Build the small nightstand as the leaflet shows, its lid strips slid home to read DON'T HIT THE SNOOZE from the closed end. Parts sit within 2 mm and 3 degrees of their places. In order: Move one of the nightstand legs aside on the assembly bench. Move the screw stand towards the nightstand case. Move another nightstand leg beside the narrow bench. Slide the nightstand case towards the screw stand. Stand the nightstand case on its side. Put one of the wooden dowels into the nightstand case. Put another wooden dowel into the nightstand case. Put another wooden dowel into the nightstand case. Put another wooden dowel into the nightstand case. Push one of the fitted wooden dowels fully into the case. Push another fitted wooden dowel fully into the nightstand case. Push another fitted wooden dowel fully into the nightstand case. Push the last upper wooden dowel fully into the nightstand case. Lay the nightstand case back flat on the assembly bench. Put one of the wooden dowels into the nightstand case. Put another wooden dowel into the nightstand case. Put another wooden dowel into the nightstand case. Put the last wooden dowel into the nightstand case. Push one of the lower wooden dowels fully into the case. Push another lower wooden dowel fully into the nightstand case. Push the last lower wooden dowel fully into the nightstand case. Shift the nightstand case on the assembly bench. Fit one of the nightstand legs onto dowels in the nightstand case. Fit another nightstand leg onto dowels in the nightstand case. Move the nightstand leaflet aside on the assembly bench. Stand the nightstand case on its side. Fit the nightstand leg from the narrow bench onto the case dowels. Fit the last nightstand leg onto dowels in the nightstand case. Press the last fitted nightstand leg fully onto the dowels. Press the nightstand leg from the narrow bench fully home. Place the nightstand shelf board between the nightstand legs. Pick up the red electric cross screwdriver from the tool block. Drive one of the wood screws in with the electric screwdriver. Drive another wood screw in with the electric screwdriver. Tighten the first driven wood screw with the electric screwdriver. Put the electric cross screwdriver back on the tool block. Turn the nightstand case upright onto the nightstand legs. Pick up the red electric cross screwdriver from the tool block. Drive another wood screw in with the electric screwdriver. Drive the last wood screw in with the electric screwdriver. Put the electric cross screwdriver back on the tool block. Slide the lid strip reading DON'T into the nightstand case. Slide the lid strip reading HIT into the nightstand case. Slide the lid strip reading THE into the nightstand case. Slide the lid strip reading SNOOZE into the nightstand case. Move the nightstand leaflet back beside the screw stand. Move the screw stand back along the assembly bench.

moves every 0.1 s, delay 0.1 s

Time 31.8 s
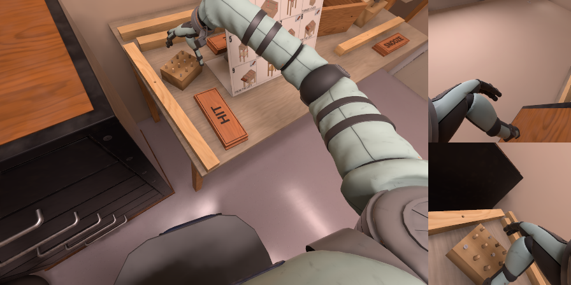C565 R484595369499600500416499554080t513477596i518602596m503602597e565564313 L403533309497571571504571429064t513499604i518422605m503422606e373519194 E481547

hold
R500498500
hold
hold
hold
R500498498
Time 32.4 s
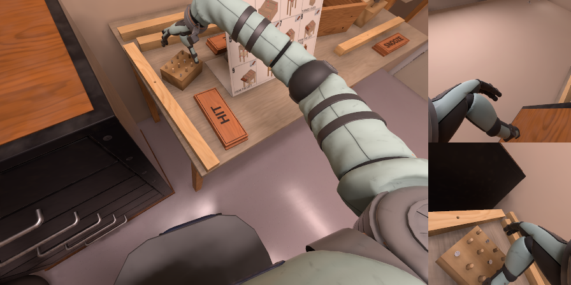C565 R481596371500600500416500554080t513477596i518602596m503602597e558563314 L403533309497571571503571429064t513499604i518422605m503422606e373519194 E481547

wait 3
R501498499
hold
R502496498
hold
R502497498
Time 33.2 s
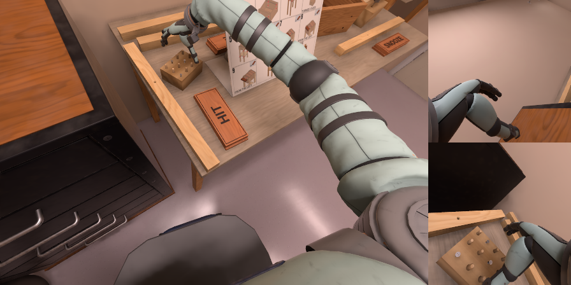C565 R481595370500600500415500553080t513477596i518602596m503602597e559563314 L403533309497571571503571429064t513499604i518422605m503422606e373519194 E481547

hold
hold
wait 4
R501511499
R502524499500501500500
R502525499
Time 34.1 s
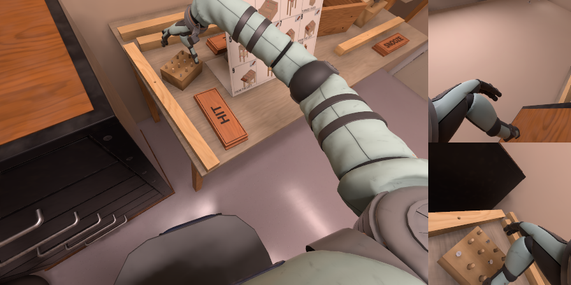C565 R481597370500600500416500553080t513477596i518602596m503602597e559564314 L403533309497571571503571429064t513499604i518422605m503422606e373519194 E481547

R501520498
R501515498
R501511499
R501505499
hold
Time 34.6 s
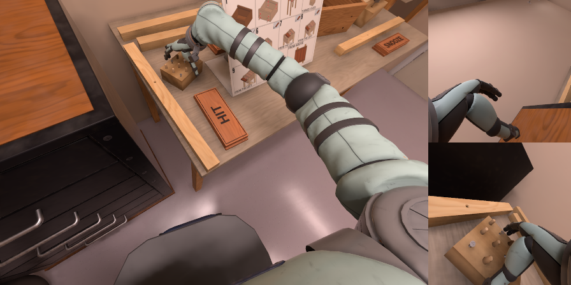C565 R482608370500600500416500554080t513477596i518602596m503602597e559569312 L403533309497571571503571429064t513499604i518422605m503422606e373519194 E481547

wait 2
Rt500504502i500495503m500496503
Rt500505503
Ri500496503m500496503
Ri500497502m500496503
Rt500497498i500496503m500496503
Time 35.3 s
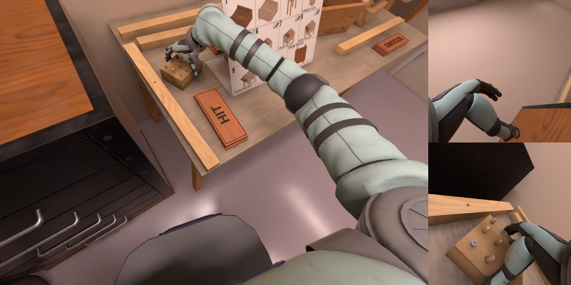C565 R482609370500600500416500554080t513480598i518598599m503599600e559570312 L403533309497571571503571429064t513499604i518422605m503422606e373519194 E481547

Rt500496497i500495503m500495503
Ri500495503m500495503
Ri500495503m500495503
Ri500499500m500495502
Rm500494501
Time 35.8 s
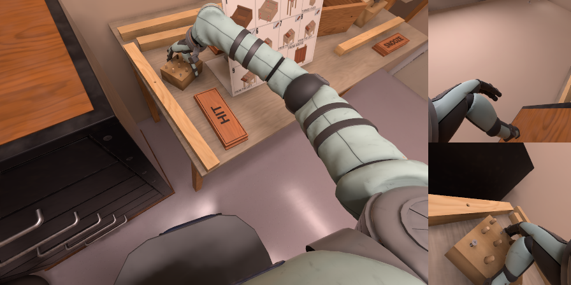C565 R482609370500600500416500554080t513478596i518593602m503592605e559569312 L403533309497571571503571429064t513499604i518422605m503422606e373519194 E481547

Ri500501499m500495500
Rm500496500
Rm500496500
Rt500503502i500498501m500499500
Rt500510505i500493502m500497500
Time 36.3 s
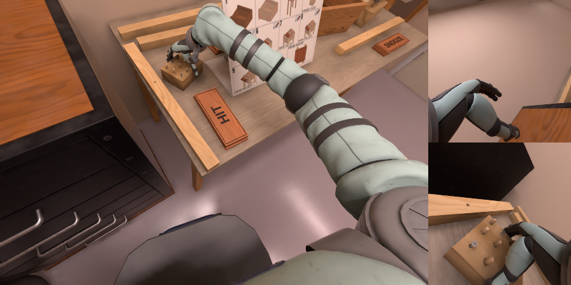C565 R482609370500600500416500554080t513477596i518593602m503585605e559569312 L403533309497571571503571429064t513499604i518422605m503422606e373519194 E481547

Rt501516506i500489503m500495500
Ri500490503m500493501
Rt500511504i500489504m500487500
Rt499511503i500486504m500485499
Rt498511503m500486500
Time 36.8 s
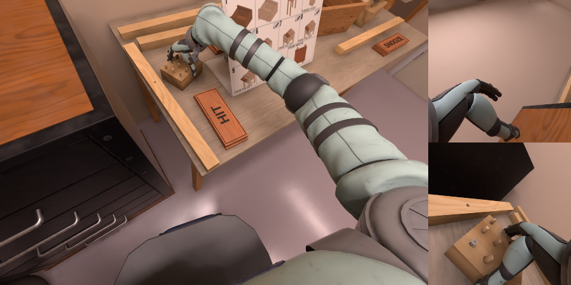C565 R482609370501600500416500554080t514486601i518590604m503584605e558569312 L403533309497571571503571429064t513499604i518422605m503422606e373520194 E481547

Rm500488500
R501494499
R501483499
R501473499
R501470499
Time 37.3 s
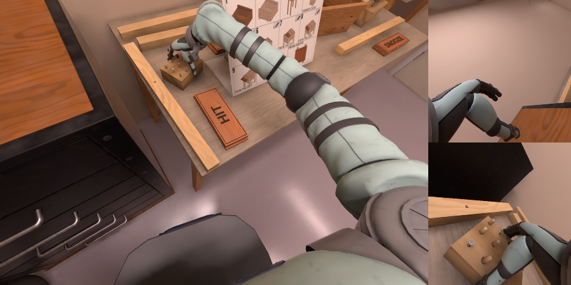C565 R482605370500600500416500554080t513486601i518588604m503584605e559567313 L403533309497571571503571429064t513499604i518422605m503422606e373519194 E481547

R501476498
R500487499t498512503
R501495500
hold
Rt497511503i499486504m501487500
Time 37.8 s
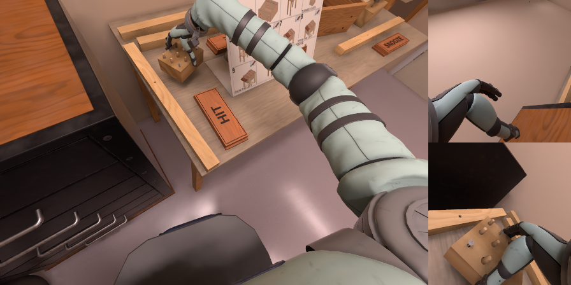C565 R482598370500600500416500554080t513485601i518588604m503584605e559564314 L403533309497571571503571429064t513499604i518422605m503422606e373519194 E481547

R501497498
hold
hold
Rt498511503m501489500
hold
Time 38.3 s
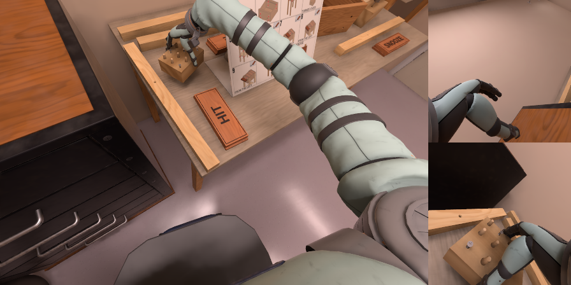C565 R482598370500600500416500554080t512483601i518590604m503584606e559564314 L403533309497571571503571429064t513499604i518422605m503422606e373519194 E481547

hold
R502483490500501500500
R505469481500502500500
R510460475499503501500
R515457473499504501500t500512503i498484504
